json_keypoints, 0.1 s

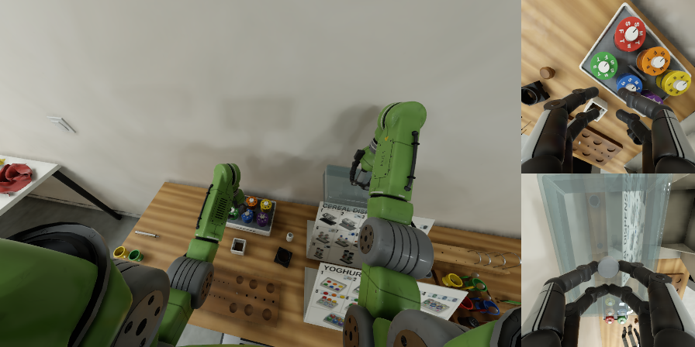R 542 -272 378, 0 -1 -100, -100 5 0, 24, tips 18 -19 146, 18 20 146, -18 6 142, -18 -5 142. L 456 181 173, 1 -1 -100, 56 -83 1, 26, tips 18 21 147, 18 -21 147, -18 -21 146, -18 20 146. Base. Camera 110 12 876, 63 10 -77, 16 -99 0
{"right": {"points": [542.5, -271.1, 498.0, 563.9, -272.8, 377.9, 520.4, -270.7, 378.0], "thumb": [18.5, -19.3, 146.4], "index": [18.4, 20.3, 146.4], "middle": [-18.4, 6.1, 141.6], "ring": [-18.4, -5.3, 141.7]}, "left": {"points": [455.3, 182.2, 292.9, 468.9, 162.3, 173.0, 443.0, 200.7, 172.7], "thumb": [18.4, 20.9, 146.7], "index": [18.4, -21.4, 146.9], "middle": [-18.4, -20.8, 146.5], "ring": [-18.4, 20.2, 146.0]}, "base": [0.0, 0.0, 0.000]}

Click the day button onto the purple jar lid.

{"right": {"points": [544.9, -214.3, 497.2, 559.0, -215.1, 377.1, 530.2, -213.7, 377.2], "thumb": [18.5, -2.2, 139.4], "index": [18.4, -6.2, 134.9], "middle": [-18.4, -3.3, 137.2], "ring": [-18.4, 4.1, 137.4]}, "left": {"points": [459.1, 234.8, 310.9, 472.5, 215.8, 190.9, 446.3, 254.5, 190.9], "thumb": [18.6, 21.0, 146.7], "index": [18.4, -21.2, 146.9], "middle": [-18.4, -20.6, 146.5], "ring": [-18.4, 19.9, 146.0]}, "base": [0.0, -0.1, 0.000]}
